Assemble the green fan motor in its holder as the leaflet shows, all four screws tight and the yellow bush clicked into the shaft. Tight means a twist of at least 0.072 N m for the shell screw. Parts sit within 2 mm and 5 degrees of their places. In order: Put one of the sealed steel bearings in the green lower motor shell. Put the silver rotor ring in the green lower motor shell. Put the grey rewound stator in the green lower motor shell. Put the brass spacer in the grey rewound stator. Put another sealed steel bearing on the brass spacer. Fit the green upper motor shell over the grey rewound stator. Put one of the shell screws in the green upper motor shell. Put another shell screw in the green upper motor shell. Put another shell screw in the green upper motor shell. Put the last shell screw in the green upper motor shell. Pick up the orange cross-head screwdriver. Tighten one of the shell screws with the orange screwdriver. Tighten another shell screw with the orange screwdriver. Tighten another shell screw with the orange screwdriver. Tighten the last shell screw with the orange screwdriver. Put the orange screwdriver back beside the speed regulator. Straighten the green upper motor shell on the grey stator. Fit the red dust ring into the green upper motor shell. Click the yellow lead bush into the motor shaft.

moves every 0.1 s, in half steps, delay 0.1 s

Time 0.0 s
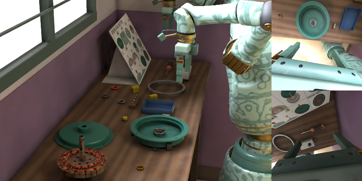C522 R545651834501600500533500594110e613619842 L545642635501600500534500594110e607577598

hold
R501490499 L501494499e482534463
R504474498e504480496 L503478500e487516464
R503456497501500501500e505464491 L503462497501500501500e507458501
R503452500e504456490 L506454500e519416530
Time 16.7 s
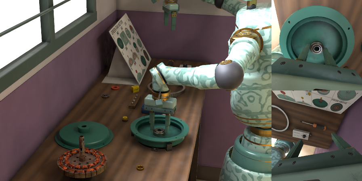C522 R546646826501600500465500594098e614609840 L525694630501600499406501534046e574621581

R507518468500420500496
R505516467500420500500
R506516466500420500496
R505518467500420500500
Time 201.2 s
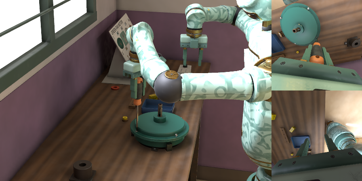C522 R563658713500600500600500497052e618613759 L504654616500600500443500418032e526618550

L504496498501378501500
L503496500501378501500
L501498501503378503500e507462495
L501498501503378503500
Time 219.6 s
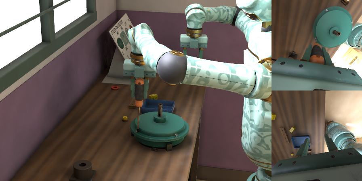C522 R563658713500600500600500497052e618613759 L506656617501600500599499489032e527604549

hold
L500506497499524501500
L500506497500548500500
L498506496500582500500
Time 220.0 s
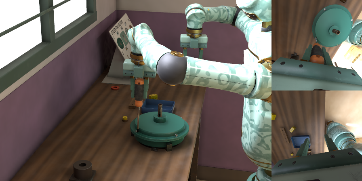C522 R563658713500600500600500497052e618613759 L506656617501600500598499482032e527605549

L498506496500600500500
L497506497501572501500
L499506499500530503500
hold
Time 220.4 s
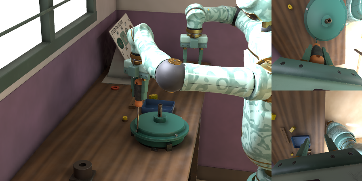C522 R563658713500600500600500497052e617613759 L506656616501600499574499433032e526610549

hold
L497506500501530501500
L497506497501560501500
L497506497500592500500
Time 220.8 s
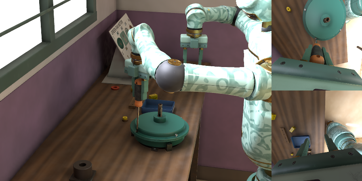C522 R563658713500600500600500497052e618613759 L506656616501600499567499426032e526611549

L496506499501606499500
L497506500503574500500
L500506500503530500500e501526499
hold
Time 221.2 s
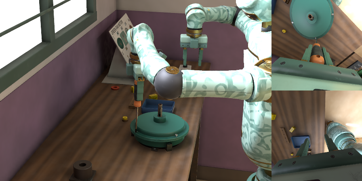C522 R563658713500600500600500497052e617613759 L505656616501600499513499401032e526616550

hold
L500506503503520500500
L499506501503544500500
L499506501501578499500
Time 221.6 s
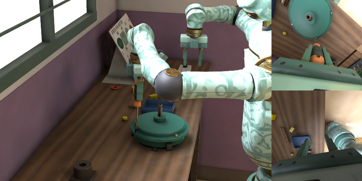C522 R563658713500600500600500497052e618613759 L505656616500600499506499400032e526618550

L497506503501598499500e500530503
L497506503503572500500
hold
hold
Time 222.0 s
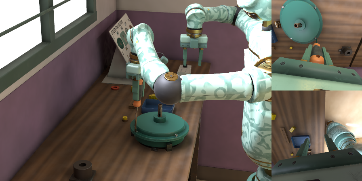C522 R563658713500600500600500497052e618613759 L505656615500600498454498411032e526621551

hold
L500506503504520498500
L500506503503544497500e501512499
L500506503503578497500e501510499
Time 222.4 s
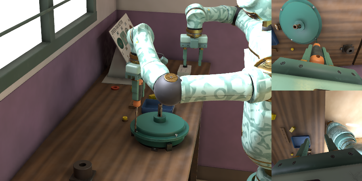C522 R563658713500600500600500497052e618613759 L504656615500600498448498414032e526622551

L499506504503600497500e501510499
L500506503503574497500
L501506501503530497500
hold
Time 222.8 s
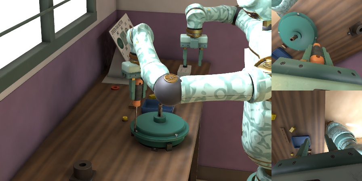C522 R563658713500600500600500497052e618612759 L504656616499600499411498454032e526622551

hold
L503506503503532497500e500506500
L502506504501556496500
L500506503501544496500
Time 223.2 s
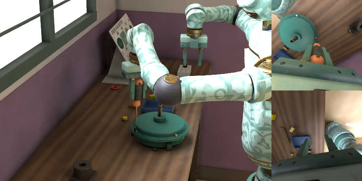C522 R563658713500600500600500497052e618612759 L504656616499600499407498463032e526622551

hold
L504506501
hold
L504504501503494497500
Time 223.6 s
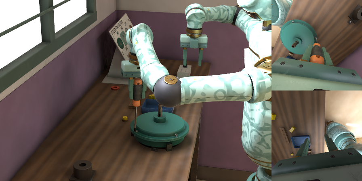C522 R563658713500600500600500497052e618612759 L504656616499600499402499480032e526623552

L504498501503452497500
L506492500504406498500
L507490498503384500500
L508492497503380500500
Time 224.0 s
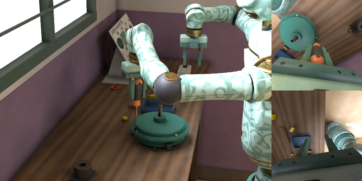C522 R563658713500600500600500497052e618612759 L504655616499600500415499448032e526619550

L507496498503378500500
L504498498501378501500
L503498500501378501500
L503498500501376501500
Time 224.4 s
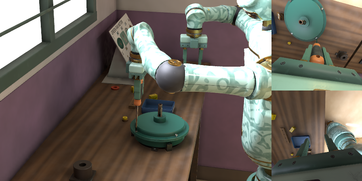C522 R563658713500600500600500497052e618612759 L505654616500600500486500401032e527609548

L504498501501376501500
L503498503503378503500
L502498504503378503500
L500498503501380501500
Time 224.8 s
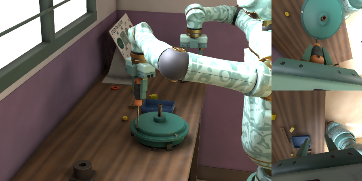C522 R563658713500600500600500497052e618612759 L506655616500600500570500428032e529600548

L499498501501378501500
L500498503501378501500
L499496501501378501500
L499496501503378503500e516456515
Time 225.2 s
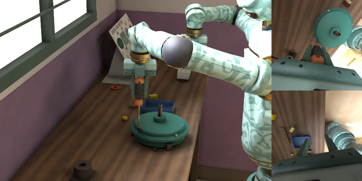C522 R563658713500600500600500497052e618612759 L506655617500600500600500510032e531592550

L497498500503378503500
L497498500503380503500
L497498500503378503500e507484507
L499500499503380500500e499502501
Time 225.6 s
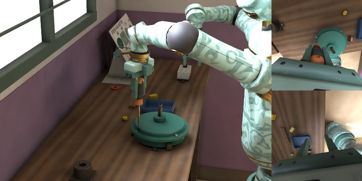C522 R563658713500600500600500497052e618612759 L505655618500600500555500584032e534583554

L497508497503390500500e499504499
L499512499503408500500e496508499
L500514500501442501500e496510496
Le496510496
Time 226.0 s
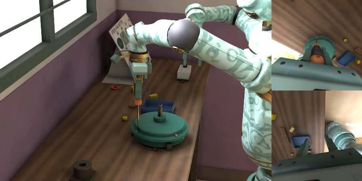C522 R563658713500600500600500497052e618612759 L504655617500600500480500598032e534583554

L501514501501534499500
L503514503501584499500
L504514501500614497500
L504514501500614497500
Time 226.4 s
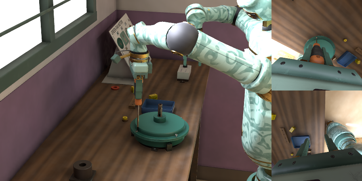C522 R563658713500600500600500497052e618613759 L504655618499600499496501600032e533586553

L504514501501576496500
hold
hold
hold
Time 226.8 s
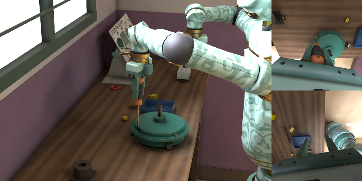C522 R563658713500600500600500497052e618613759 L505655618499600500548501588032e531591551

L503514500500530497500
L504514501500562497500
L506514500500592494500
L504514498500604494500
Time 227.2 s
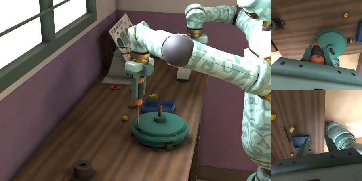C522 R563658713500600500600500497052e618613759 L505655618499600499564501576032e530593551

L504514498501574496500
hold
L503514500501508496500
L503514500
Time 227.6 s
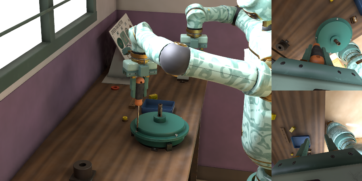C522 R563658713500600500600500497052e618613759 L505655617498600500593501537032e529598549

hold
L504514498501506496500
L504514498501530496500
L504514498498558496500
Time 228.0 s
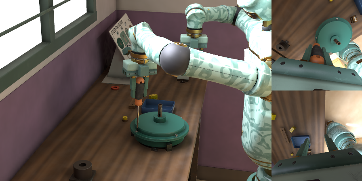C522 R563658713500600500600500497052e618613759 L505655617499600500594501535032e529598549

L504514498498590496500
L505514497500604494500
L504514496500574494500
hold
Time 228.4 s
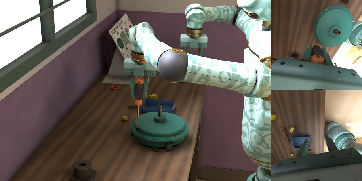C522 R563658713500600500600500497052e618613759 L505655617498600500598501480032e528603549

hold
hold
L504514498498530496500
L503514497498562496500
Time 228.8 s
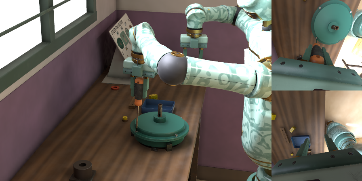C522 R563658713500600500600500497052e618612759 L505655617498600500595502468032e528605548

L503514497498590493500
L501514496498604493500
L501514496498572496500
L503514497500530497500
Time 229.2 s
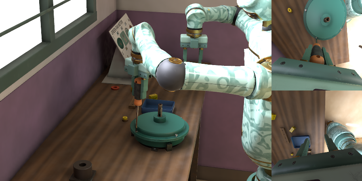C522 R563658713500600500600500497052e618613759 L505655617499600500562500422032e527610549

hold
hold
L500514497498524496500
L500514497498552496500
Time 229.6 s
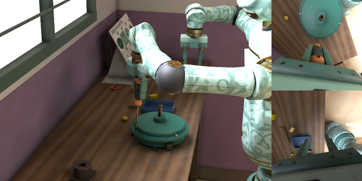C522 R563658713500600500600500497052e618612759 L506655617499600500552501414032e527611548

L500514497498584496500
L498514496498600496500
L500514497498574496500
L500514497500532497500
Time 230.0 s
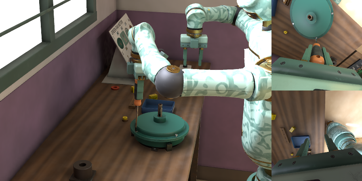C522 R563658713500600500600500497052e618613759 L505655616499600500502500400032e526616549

hold
hold
L500514500500522497500
L499514499500548497500e499532507
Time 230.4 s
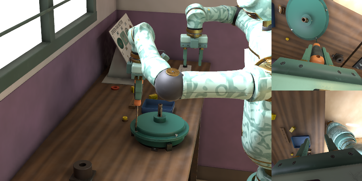C522 R563658713500600500600500497052e618612759 L505655616499600500489500401032e526617549

L497514500500582497500
L497514500500600497500e499534507
L497514500499572499500e500522503
L499514499500532500500e501514499
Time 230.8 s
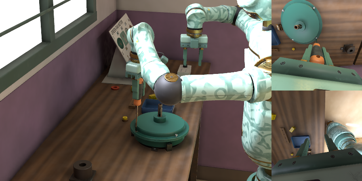C522 R563658713500600500600500497052e618612759 L505655616500600500443500418032e526621551

Le501514499
hold
hold
L497512500501522499500e500506497
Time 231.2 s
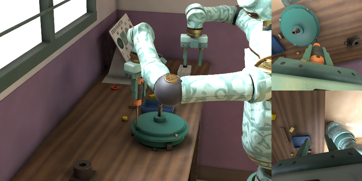C522 R563658713500600500600500497052e618612759 L505655616500600500432499427032e526622551

L497512500501546499500e500508500
L496510502500580500500e500512500
L496510502500600500500e500516503
L496510502500572500500e500512500
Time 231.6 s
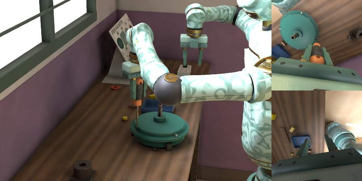C522 R563658713500600500600500497052e618612759 L505655616500600499413500451032e526622551

Le501508496
hold
hold
L499502499503452500500
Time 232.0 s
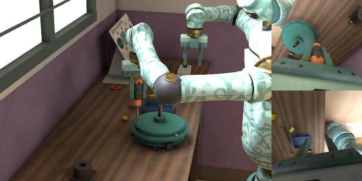C522 R563658713500600500600500497052e618612759 L504655616500600499402500480032e526621551

L500496497504402501500
L503494497503380503500
L505494497500380503500
L504496498501376501500
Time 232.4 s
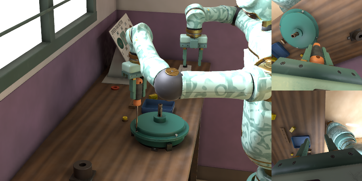C522 R563658713500600500600500497052e618613759 L504655616500600500427500431032e526616549

L504498498501378501500
L503498500501378501500
L504498501501380501500
L503498503503376503500
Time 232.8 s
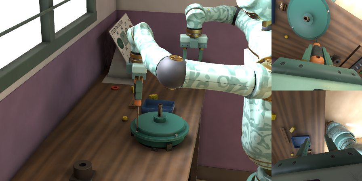C522 R563658713500600500600500497052e618612759 L505655616500600500509500400032e527606548

L503498503501378501500
L501498501501378501500
L500498503501378501500
L500498503501378501500
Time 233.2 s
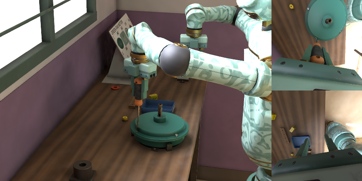C522 R563658713500600500600500497052e618612759 L506655617500600500584500445032e529597549

L500498503501378501500
L499498501503378503500
L497498500503380503500
L497498500501378501500
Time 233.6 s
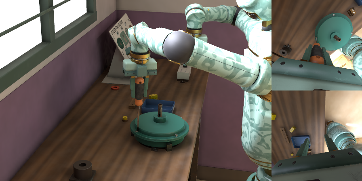C522 R563658713500600500600500497052e618612759 L505655617500600500595500531032e532589551

L497498500501378501500e512472513
L497498500503376503500e506486505
L497502497503378503500e501498499
L497506497501392501500e500500503
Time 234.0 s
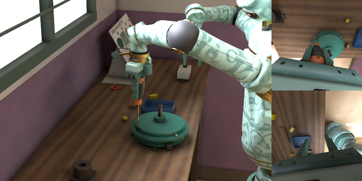C522 R563658713500600500600500497052e618612759 L504655618500600500535500594032e534583554

L499512499501410501500e497506500
L500508500501440501500e497506497
L501508499501478501500
L500510500501534499500
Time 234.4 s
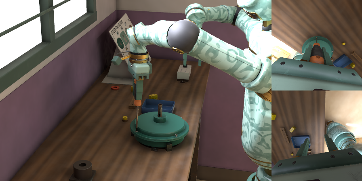C522 R563658713500600500600500497052e618612759 L504655617500600499471500596032e534583554

L501510501500584497500
L503510503500612497500
L504510501500614497500
L504510501501578499500
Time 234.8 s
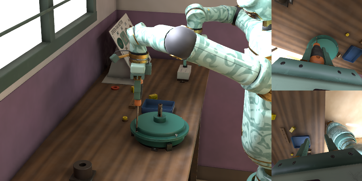C522 R563658713500600500600500497052e618612759 L504655617500600499517501599032e532588552

hold
hold
hold
L504508501500526497500
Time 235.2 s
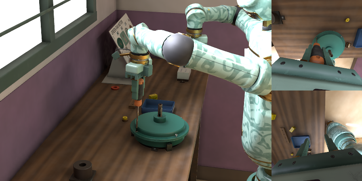C522 R563658713500600500600500497052e618612759 L504656617499600500548501588032e531592551

L504508501500552497500
L506508500500586497500
L506508500500604494500
L506508500500574494500
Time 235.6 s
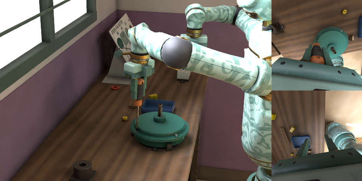C522 R563658713500600500600500497052e618612759 L505655618498600500574501567032e530595550

hold
L504508501500510497500
hold
L504504498
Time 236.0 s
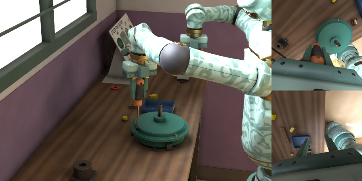C522 R563658713500600500600500497052e618612759 L505655617499600500591501542032e529598550

L510482498
L520458496501498496500
L542446492503466497500
L566458483503432500500
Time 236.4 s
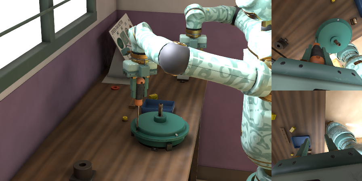C522 R562658713501600500600499497052e618612759 L506653617500600500591500542032e530596549

L582484477501414501500
L596496473501408499500
L599500473501408499500
L595500475501408499500
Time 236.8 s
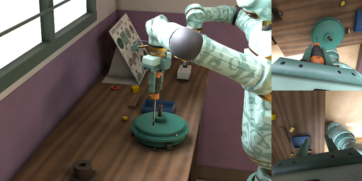C522 R563658713501600500600499497052e618612759 L522648613499600501554500584032e536584543

L571502480501410499500
L547504486501414499500
L524504492500446500500
L508500497500480500500
